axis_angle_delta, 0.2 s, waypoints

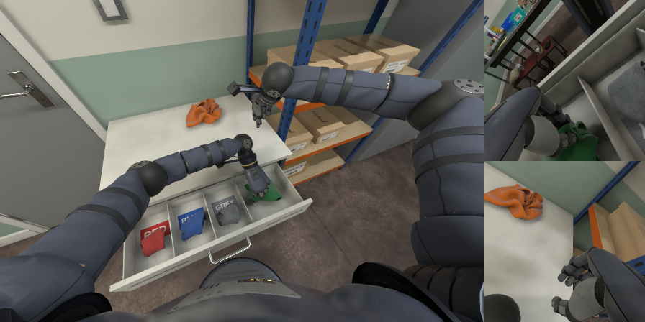R 598 -105 982, 0 0 -100, 100 1 0, 24, tips 15 27 124, 21 66 125, 4 67 125, -13 67 121, -28 68 110. L 421 -87 752, 1 -11 -99, 93 35 -3, 4, tips 14 -31 125, 21 -50 126, 4 -51 127, -13 -49 123, -28 -49 110. Base. Head -5 52. Camera 125 -7 1356, 61 -5 -79, -9 -100 0

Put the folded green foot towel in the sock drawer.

right position: 0.0 0.0 0.0; gripper: 2.4; thumb: 0.0 0.0 0.0; index: 0.0 0.0 0.0; middle: 0.0 0.0 0.0; ring: 0.0 0.0 0.0; little: 0.0 -0.1 0.0
left position: 0.1 -0.3 -0.1; rotation: -0.25 -0.75 0.61 0.1; gripper: 0.0; thumb: 0.6 -4.2 -2.0; index: -0.2 2.3 -1.1; middle: 0.1 1.4 -0.7; ring: 0.0 0.2 -0.1; little: 0.0 0.0 0.0
base: 0.0 0.0 0.0
head: 0.1 0.0
